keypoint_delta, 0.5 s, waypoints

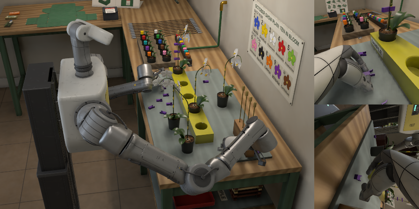R 299 1121 1356, 3 71 70, -100 0 5, 15, tips 16 29 122, 18 72 123, 7 47 81, -11 43 72. L 11 1148 1936, 46 88 8, 16 0 -99, 2, tips 18 -38 122, 19 -64 123, 7 -49 67, -12 -47 60. Base. Camera 1163, -1 54 84, 100 2 0

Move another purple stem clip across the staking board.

R500500500t500500500i499500500m500500500r500500500 L500501500502500491499500511t499509500i499491500m500502506r501502504 B500500500
